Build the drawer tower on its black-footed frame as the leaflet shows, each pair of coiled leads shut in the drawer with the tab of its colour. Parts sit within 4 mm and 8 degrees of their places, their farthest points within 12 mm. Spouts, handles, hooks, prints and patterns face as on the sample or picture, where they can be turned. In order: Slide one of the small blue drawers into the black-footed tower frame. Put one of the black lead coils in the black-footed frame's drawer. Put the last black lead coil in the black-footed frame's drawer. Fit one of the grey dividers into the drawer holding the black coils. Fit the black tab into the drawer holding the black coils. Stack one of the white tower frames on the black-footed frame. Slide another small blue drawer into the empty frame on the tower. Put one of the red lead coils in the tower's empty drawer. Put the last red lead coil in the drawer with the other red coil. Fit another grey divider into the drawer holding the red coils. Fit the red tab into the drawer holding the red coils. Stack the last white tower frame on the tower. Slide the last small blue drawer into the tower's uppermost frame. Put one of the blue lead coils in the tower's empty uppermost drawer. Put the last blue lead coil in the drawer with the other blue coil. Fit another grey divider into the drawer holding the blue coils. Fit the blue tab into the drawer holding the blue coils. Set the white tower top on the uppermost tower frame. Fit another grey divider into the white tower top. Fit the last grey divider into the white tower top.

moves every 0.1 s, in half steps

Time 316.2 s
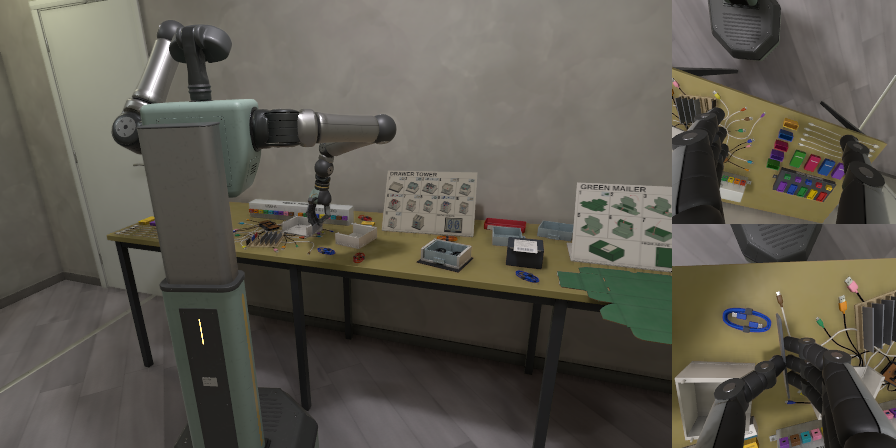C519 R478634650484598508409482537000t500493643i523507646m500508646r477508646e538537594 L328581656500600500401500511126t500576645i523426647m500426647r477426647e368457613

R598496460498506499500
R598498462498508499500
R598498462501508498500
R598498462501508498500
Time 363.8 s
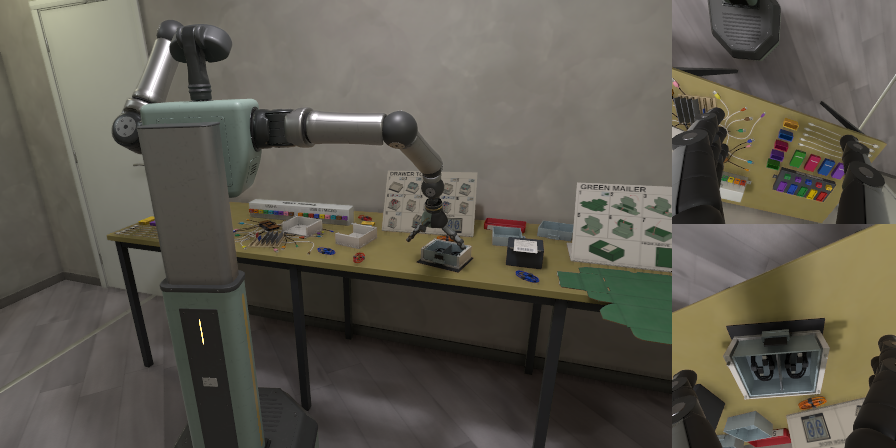C519 R585642596513597521421497561126t500400628i523599631m500596632r477598632e540531529 L328581656500600500401500511126t500576645i523426647m500426647r477426647e367458613

R431496552497498503500i500496502m500499501r500497502e508510523
R418496562495498502500t500503502i500501500m500500501e510506532
R416496563495498502500t500501501i500499501m500501500
R415498565497498503500r500499500
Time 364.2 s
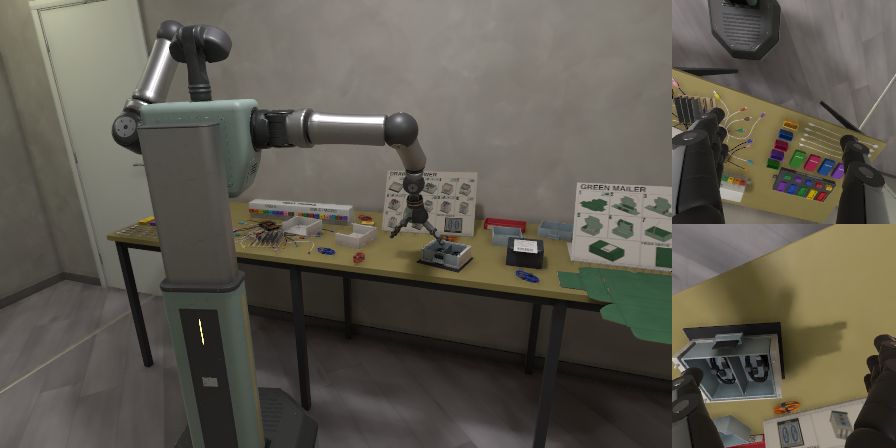C519 R569642609511598518420498560126t500404631i523597632m500595634r477595633e542533535 L328581656500600500401500511126t500576645i523426647m500426647r477426647e367458613

R417498561497498503500
R417498561497498503500i500499500
R416496563496498505500
R416496563496498505500
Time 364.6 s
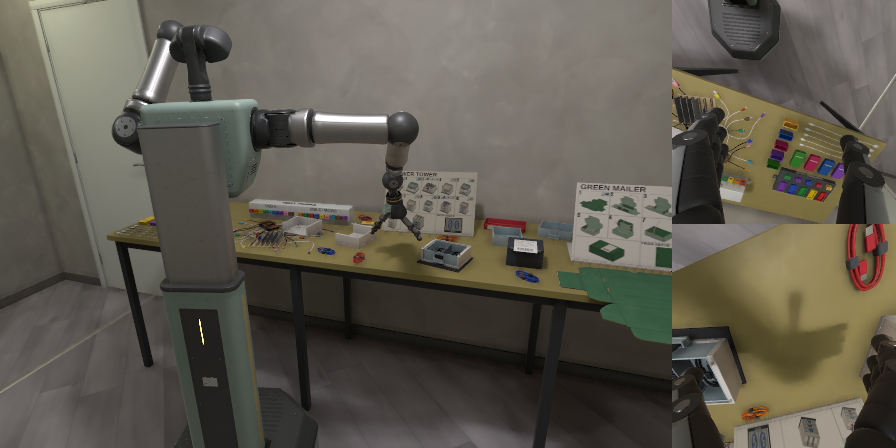C519 R551642623508598515419498559126t500404631i523595633m500595634r477594633e545533548 L328581656500600500401500511126t500576645i523426647m500426647r477426647e367458613

R418496563497498503500
R418496563497500503500
R416496563497498503500
R417498561497498503500e493496596
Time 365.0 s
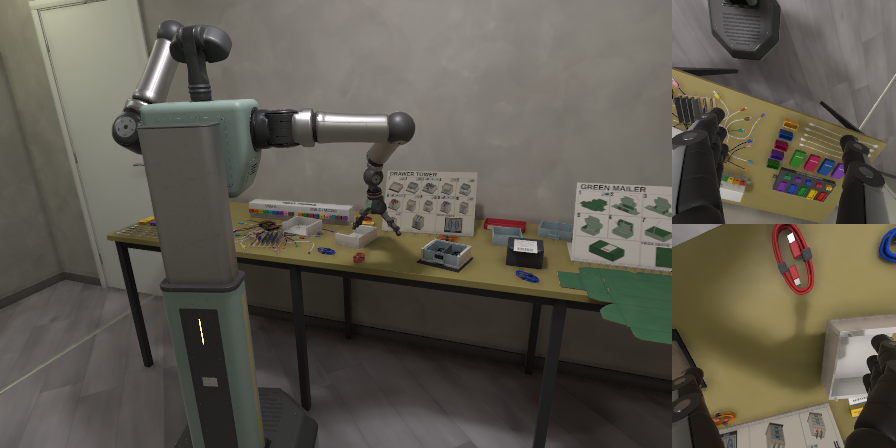C519 R533642637506599513418498558126t500404631i523595633m500595634r477594633e545534565 L328581656500600500401500511126t500576645i523426647m500426647r477426647e367458613

R418498562495498502500e485496600
R420494564497498503500e480500596
R415498560496498505500
R418496562497498503500
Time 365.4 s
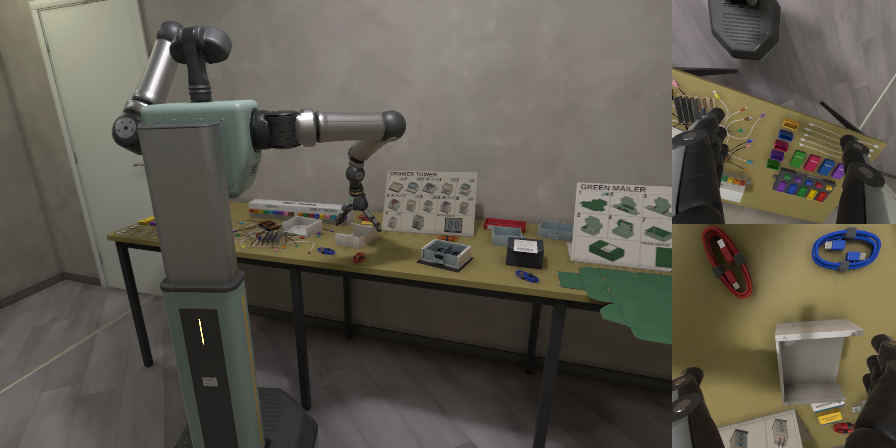C519 R516641651504599510418498557126t500404631i523595633m500595634r477594633e541534586 L328582656500600500401500511126t500576645i523426647m500426647r477426647e367458612

R416496563495498502500
R416498563495498502500
R415496565496498505500
R417498561497498503500
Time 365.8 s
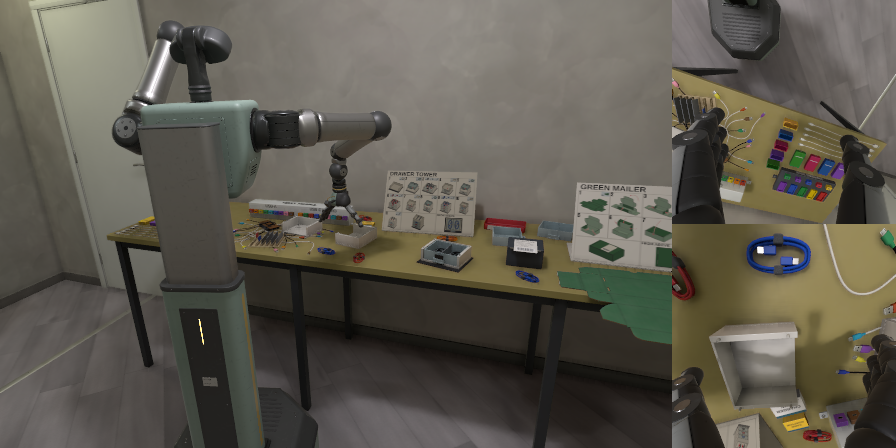C519 R498641665501600506417498556126t500404631i523595633m500595634r477594633e532536606 L328581656500600500401500511126t500576645i523426647m500426647r477426647e368458612

R417498561497498503500
R416496563497498503500e430504581
R418496562497498503500e426502575
R418496563497498503500
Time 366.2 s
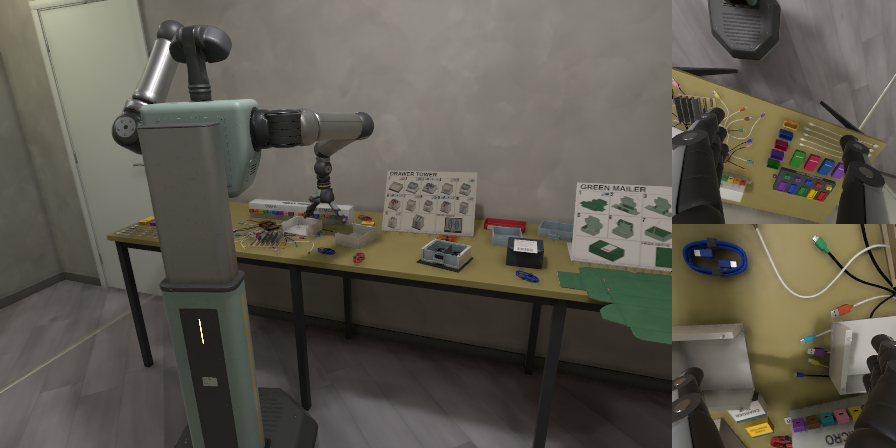C519 R480641679499600503416498555126t500404631i523595633m500595634r477594633e518537622 L328581656500600500401500511126t500576645i523426647m500426647r477426647e368457613

R416498563497498503500
R418498562497498503500
R418496562497498503500
R419496560
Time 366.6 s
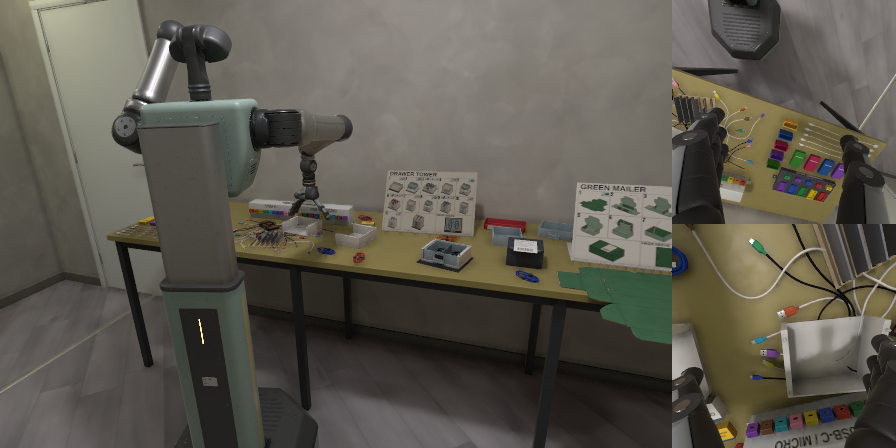C519 R462641693497600499416498554126t500404631i523595633m500595634r477594633e499539636 L328582656500600500401500511126t500576645i523426647m500426647r477426647e368457613

R425498556497498501500
R441498543
R460496529499500502500
R484496513
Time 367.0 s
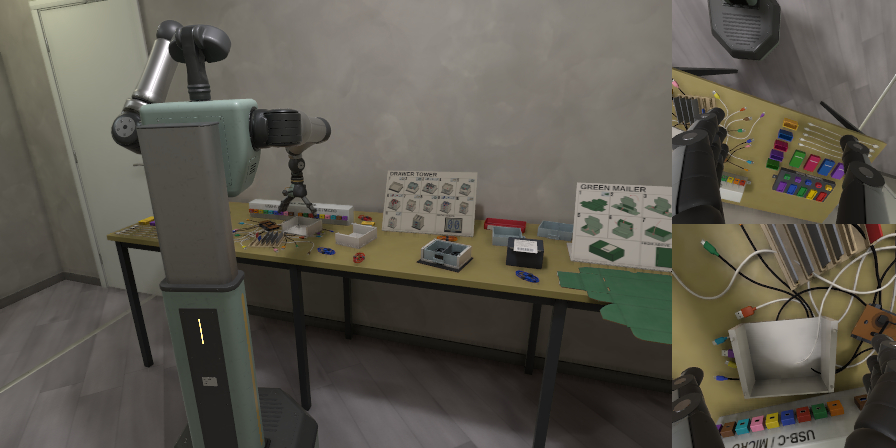C519 R449640703496600497415498553126t500404631i523595633m500595634r477594633e480541642 L328582657500600500401500511126t500576645i523426647m500426647r477426647e368457613

R497498501
R502498496
hold
hold
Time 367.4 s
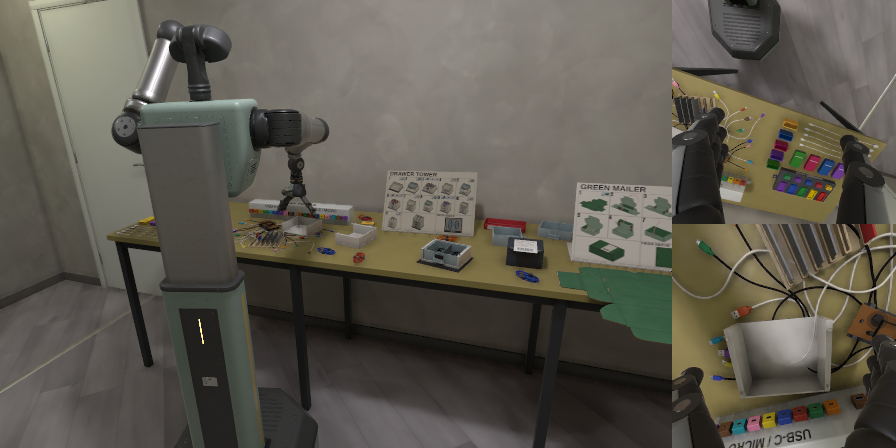C519 R449640704495600497415497553126t500404631i523595633m500595634r477594633e479541643 L328581656500600500401500511126t500576645i523426647m500426647r477426647e368457613

hold
hold
hold
R502498494
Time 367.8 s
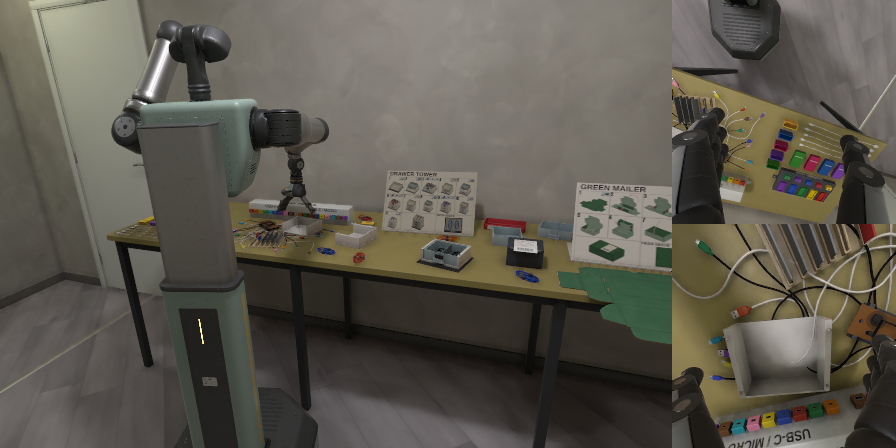C519 R449640704495600497415497553126t500404631i523595633m500595634r477594633e479541643 L328582656500600500401500511126t500576645i523426647m500426647r477426647e367457613

hold
R502498496
hold
hold
R509514504501498498500
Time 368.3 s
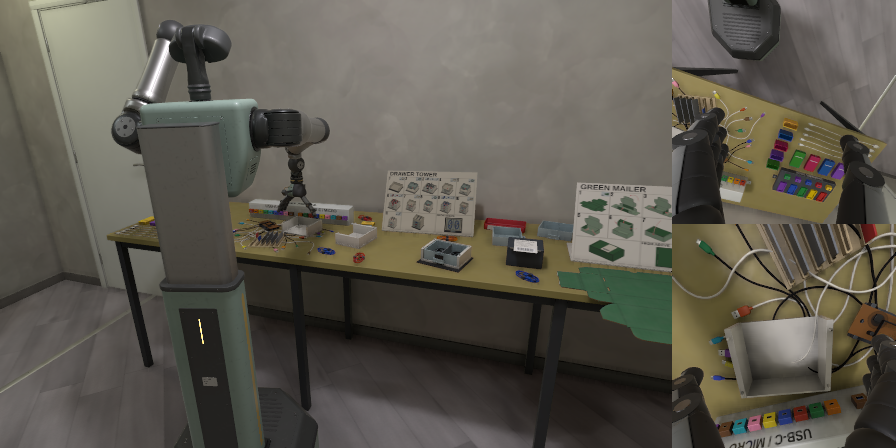C519 R449641704495600497415497553126t500404631i523595633m500595634r477594633e480541643 L328582656500600500401500511126t500576645i523426647m500426647r477426647e367457613

R518530509
R512544507
R504552500
R497544497
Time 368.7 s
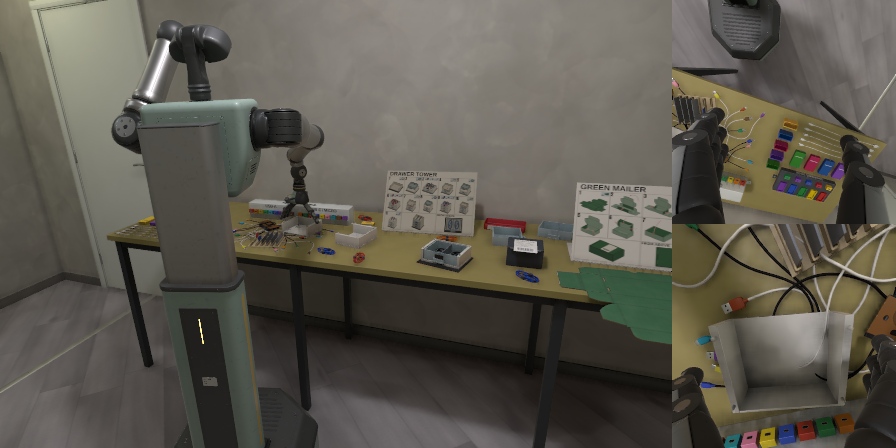C519 R452651706496600497415498553126t500404631i523595633m500595634r477594633e474547643 L328582656500600500401500511126t500576645i523426647m500426647r477426647e368457613

R500530496
R500514496
hold
hold
hold
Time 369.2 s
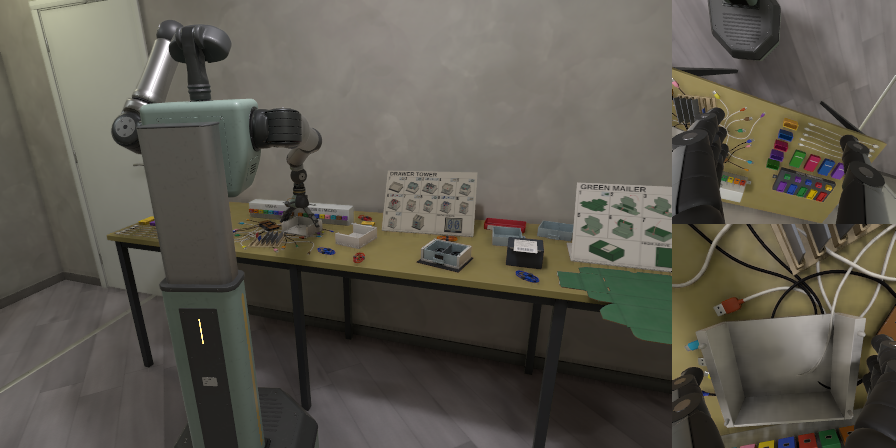C519 R451654706496600497415498552126t500404631i523595633m500595634r477594633e472550642 L328581656500600500401500511126t500576645i523426647m500426647r477426647e367457613

hold
Rt500504503i500496502m500498500r500496502
Rt500508506i500493505m500494503r500493505
Rt500511508i500490507m500491505r500490507
Rt500512509i500489508m500490507r500489508
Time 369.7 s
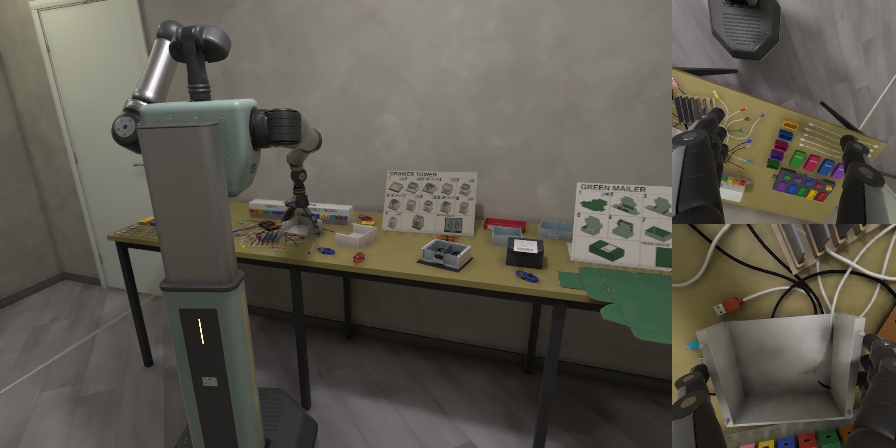C519 R451654706496600497415498553126t500411636i523587638m500588637r477587639e472550643 L328582656500600500401500511126t500576645i523426647m500426647r477426647e367457613

Rt500511508i500488508m500489508r500488508
Rt500500499i500496503m500490507r500501500
Rt500508504m500500499r500496502
Rt500519508i500491503m500496501r500490504
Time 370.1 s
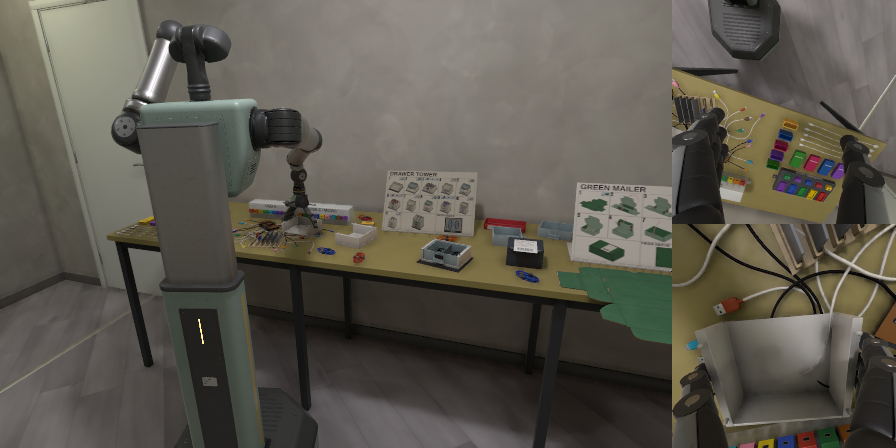C519 R451654706496600498415497553126t500413638i523584641m500584640r477585641e473550642 L328582656500600500401500511126t500576645i523426647m500426647r477426647e367457613

Rt500531512i500485505m500490503r500484506
Rt500533512i500483507m500487506r500482507
R500492496i500483507
R500476496
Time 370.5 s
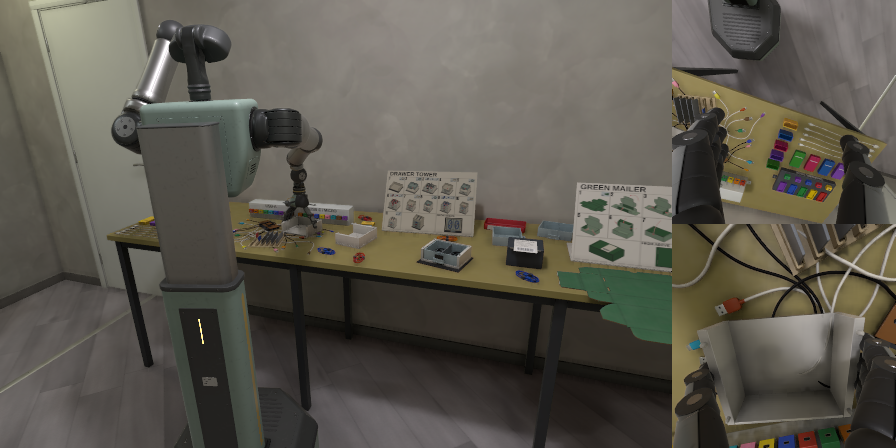C519 R451653706496600497415498552126t500416639i523584641m500584640r477584641e473550643 L328582656500600500401500511126t500576645i523426647m500426647r477426647e367457613

R501458483m500487505e534466501
R501442460
R503438434
R503442419
